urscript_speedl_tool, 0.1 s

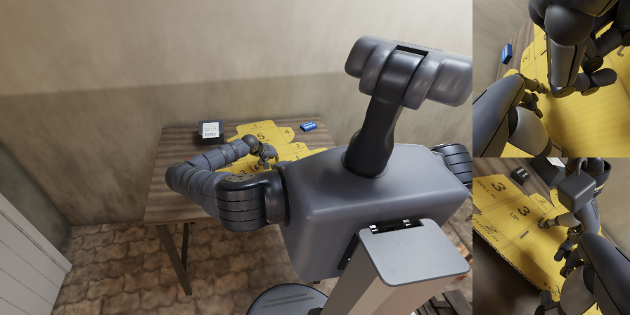R 140 831 726, -7 99 13, -44 -15 89, 30, tips 17 15 107, 16 77 108, 6 44 74, -10 40 66, -22 39 60. L 100 860 855, -11 97 21, -87 1 -49, 72, tips 15 13 123, 15 -106 124, 6 -44 74, -10 -40 66, -22 -39 60. Base. Camera 873, -3 69 73, 100 4 0

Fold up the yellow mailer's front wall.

speedl(in_tool([-0.001, -0.004, -0.031, -0.13, -0.02, 0.03]), a=5) # right
rq_move(196) # right
set_thumb([0.000, 0.000, 0.000]) # right
set_index([0.000, 0.000, 0.000]) # right
set_middle([0.000, 0.000, 0.000]) # right
set_ring([0.000, 0.000, 0.000]) # right
set_little([0.000, 0.000, 0.000]) # right
speedl(in_tool([0.000, 0.000, 0.000, 0.00, 0.00, 0.00]), a=5) # left
rq_move(102) # left
set_thumb([0.000, 0.000, 0.000]) # left
set_index([0.000, 0.000, 0.000]) # left
set_middle([0.000, 0.000, 0.000]) # left
set_ring([0.000, 0.000, 0.000]) # left
set_little([0.000, 0.000, 0.000]) # left
set_base([0.000, 0.000, 0.00])
